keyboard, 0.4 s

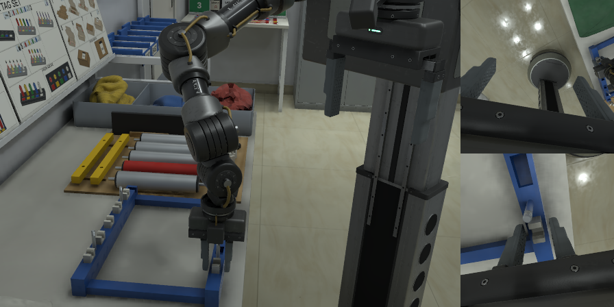R -8 633 901, 0 100 0, 100 0 -8, 34. L 178 200 590, 0 100 0, -68 0 73, 110. Base. Camera 691, 1 39 92, 100 -3 0

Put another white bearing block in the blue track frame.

R> a2 r19 w1
